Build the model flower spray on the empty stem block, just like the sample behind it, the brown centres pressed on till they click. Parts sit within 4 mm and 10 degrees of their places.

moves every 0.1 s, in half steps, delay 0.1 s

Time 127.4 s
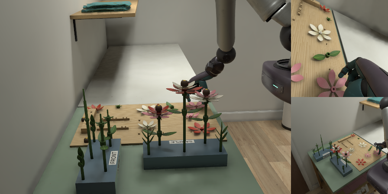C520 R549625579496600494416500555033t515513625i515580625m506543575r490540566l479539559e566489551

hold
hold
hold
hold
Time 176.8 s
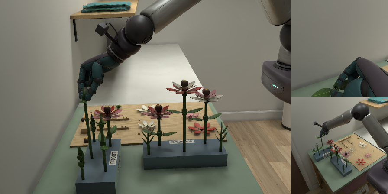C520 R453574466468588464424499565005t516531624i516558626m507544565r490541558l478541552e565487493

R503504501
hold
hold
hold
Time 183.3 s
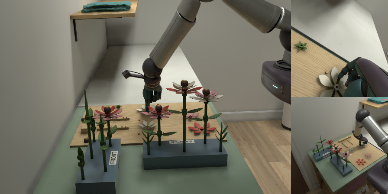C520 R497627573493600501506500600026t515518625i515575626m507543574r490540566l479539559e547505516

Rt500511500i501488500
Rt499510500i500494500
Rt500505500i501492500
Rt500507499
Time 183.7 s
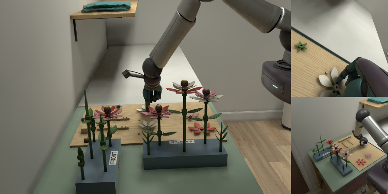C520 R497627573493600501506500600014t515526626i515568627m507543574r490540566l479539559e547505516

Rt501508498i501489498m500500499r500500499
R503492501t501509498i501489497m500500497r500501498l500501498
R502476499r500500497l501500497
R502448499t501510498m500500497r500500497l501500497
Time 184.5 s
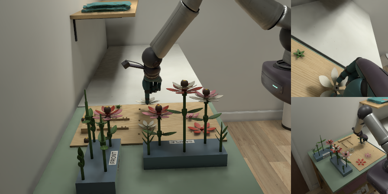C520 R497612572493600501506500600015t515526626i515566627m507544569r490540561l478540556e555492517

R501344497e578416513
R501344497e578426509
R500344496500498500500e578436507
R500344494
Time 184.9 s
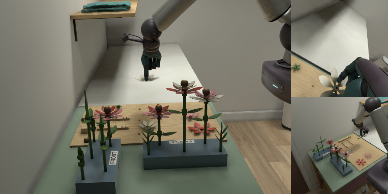C520 R497585572492600501506500600015t515526626i515566627m507544569r490540561l478540555e569478519

R500344494500496500500
R496346484500494500500
R493350471499488498500
R488360447499480498500
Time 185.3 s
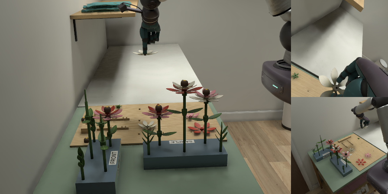C520 R496558570492600501503500600015t515526626i515566627m507544569r490540561l478540555e581470519

R481376422500470500500
R473400397500460500500
R467428375500452500500
R463454362500446500500
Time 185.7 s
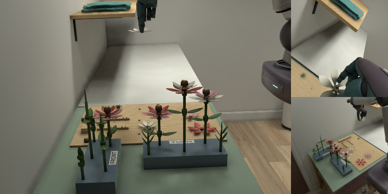C520 R492538556493600499484500599015t515526626i515566627m507544569r490540561l478540555e590466516

R462476354500444500500
R461490352500442500500
R461496352498442501500
R461498352498442501500
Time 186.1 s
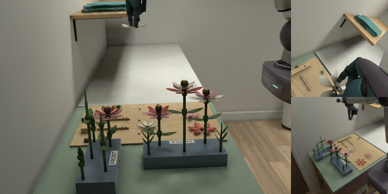C520 R485533530494600497452499588015t515526626i515566627m507544569r490540561l478540555e591465513

R461500352498442501500
R461500352498442501500e475510490
R461500352500442500500e467514491
R459498353498442501500
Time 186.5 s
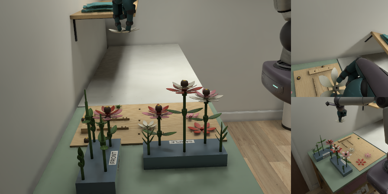C520 R478533504496600495425500566015t515526626i515566627m507544569r490540561l478540555e588467511

R459500353498442501500
R461504352498442501500
R462510354499442503500
R463528358498444501500
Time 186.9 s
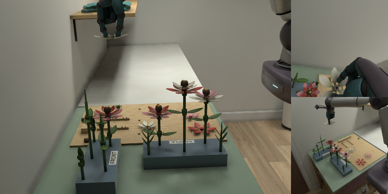C520 R471534478498600494407500536015t515526626i515566627m507544569r490540561l478540555e579472507

R464548366498448501500
R470580387498456501500
R478610421499468503500
R489630455499480503500
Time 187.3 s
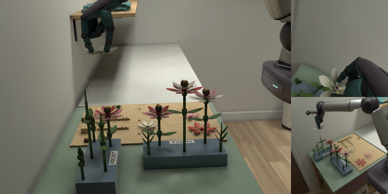C520 R465544455500600493400500507015t515526626i515566627m507544569r490540561l478540555e569480502

R496636478
R498620490498496501500
R501596497500498500500
R502562499
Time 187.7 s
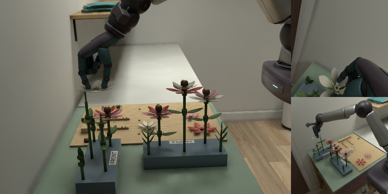C520 R463566450500600493400500501015t515526626i515566627m507544569r490540561l478540555e564486499

R503530503
hold
hold
hold
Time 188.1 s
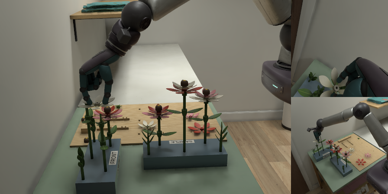C520 R463572450500600493400500500015t515526626i515566627m507544569r490540561l478540555e563487498

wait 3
R503496503
hold
hold
R501498504
hold
hold
R504498499
R505500496
R507500491
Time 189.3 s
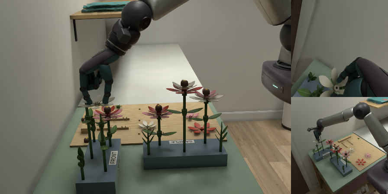C520 R463572450500600493400500500015t515526626i515566627m507544569r490540561l478540555e563487498

R507502491
R506502489
R506502489e497504497
R506502489499500503500e499504496
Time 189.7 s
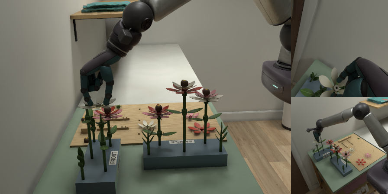C520 R464572448500600493400500500015t515526626i515566627m507544569r490540561l478540555e563487497

R506502489
R507502491
R506500489
R507504491
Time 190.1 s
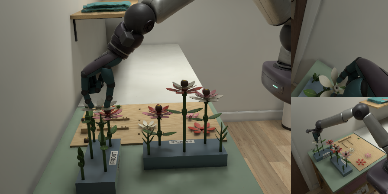C520 R465573446499600493400499500015t515526626i515566627m507544569r490540561l478540555e563487496

R506506493
R504510499
R503510501
R503512501
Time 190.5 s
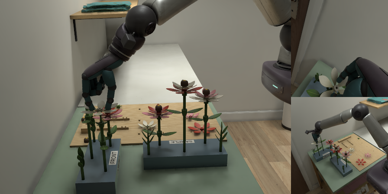C520 R465574445499600493400499500015t515526626i515566627m507544569r490540561l478540555e563488495

R503512501
R503512501
R503512501
R503512501
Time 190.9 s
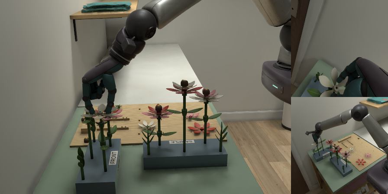C520 R465577445499600493400499500015t515526626i515566627m507544569r490540561l478540555e563489494

R503512501
R501510502
R501510502
R501512504
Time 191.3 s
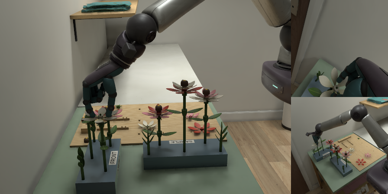C520 R465579445499600493400499500015t515526626i515566627m507544569r490540561l478540555e562490493

R503512503
R503510503
hold
hold
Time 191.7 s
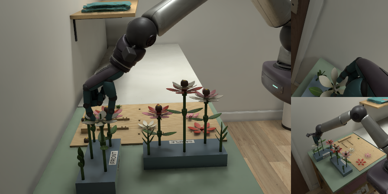C520 R466581445499600493400499500015t515526626i515566627m507544569r490540561l478540555e562490493

hold
Rm500500499r500501499l501501499
Rt501504499i501496499m499500500r500501501l501500500
Rt500494499i500507499m500500502r500500502l500500502
Rt500487499i500515499r500500504l500500503
Rt500485499i500516499m500500502l500500503
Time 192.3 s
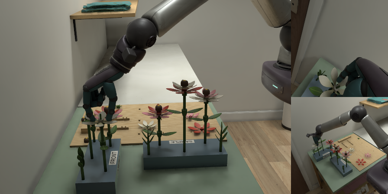C520 R465582445499600493400499500021t515522625i515572626m507543570r490541563l478540557e562490493

Rt500486499m500500502r500500502
Rm500500503r500500502
Rt500498500m500500503r500499501l500499501
R501496502t500502500i500499500
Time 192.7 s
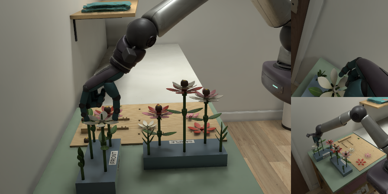C520 R465582445499600493400499500040t515509624i515583625m507543573r490541566l478540559e562490493

R501486502i500499500
R504472505
R510446515
R520428531498502501500
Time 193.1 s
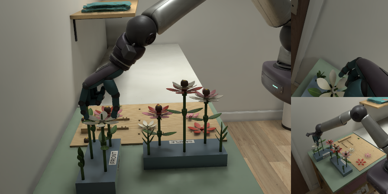C520 R466578445499600493400499500037t515511624i515582625m507543574r490540566l478539559e563488494

R542418561498504501500
R565426593497508499500
R584440618497510499500
R590460628497510499500
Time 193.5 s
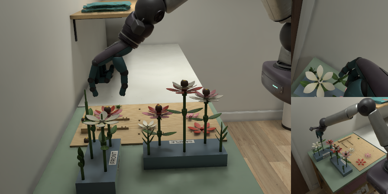C520 R475565459498600491400499504037t515511624i515582625m507543574r490540566l478539559e574476503

R593490632497510499500
R593516632497510499500
R592542630497510499500
R589556627497510499500
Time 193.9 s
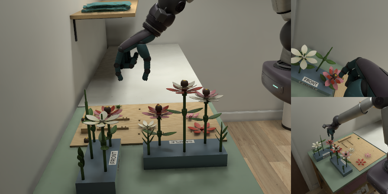C520 R490566481498599490401499510037t515511624i515582625m507543574r490540566l478539559e589466512

R585570622497510499500
R584578618497510499500
R583582616496510500500
R583584616496508501500
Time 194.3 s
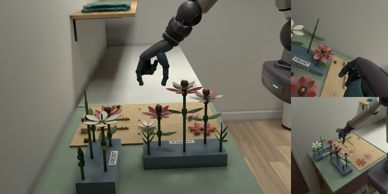C520 R504579502497599488401499516036t515511624i515582625m507543574r490540566l478539559e594464514

R583582616498508501500e480508482
R582584614498508501500
R582584614497510499500
R583584616497510499500
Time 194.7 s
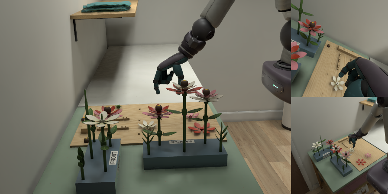C520 R518594521496599486402499521036t515511624i515582625m507543574r490540566l478539559e589467512

R583582616497510499500
R583582616498510501500
R579580611498510501500
R573576603498508501500e406572563
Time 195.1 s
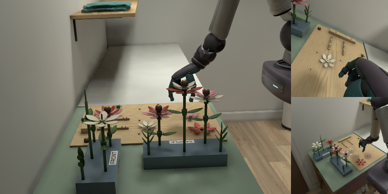C520 R532608541496599485404500527036t515511624i515582625m507543574r490540566l478539559e573475519

R554566576498506501500e419570557
R537556548e437562541
R519534523e462540523
R508516510
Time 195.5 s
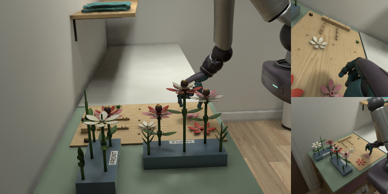C520 R540619552495599484404500529036t515511624i515582625m507543574r490540566l478539559e561486527

hold
hold
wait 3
R501500497
hold
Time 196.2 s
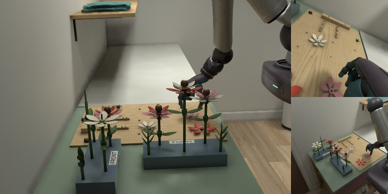C520 R540619552495599484404500529036t515511624i515582625m507543574r490540566l478539559e561486528

hold
R500500500
hold
hold
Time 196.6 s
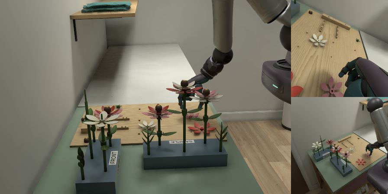C520 R539619552495599484404500529036t515511624i515582625m507543574r490540566l478539559e561486527

R502508499t500505500i500495500
R502518499
R503526501
R503530501t500502500i500497500
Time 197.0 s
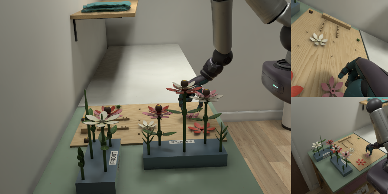C520 R539622552495599484404500529030t515516624i515577625m507543574r490540566l478539559e558489528

R503528501t501508499i501491499m500500498r500501498l501501498
R504526499t500501500i500497500m499500500r499500500l501500500
R502518499i500502500r500500501
Rm500500501
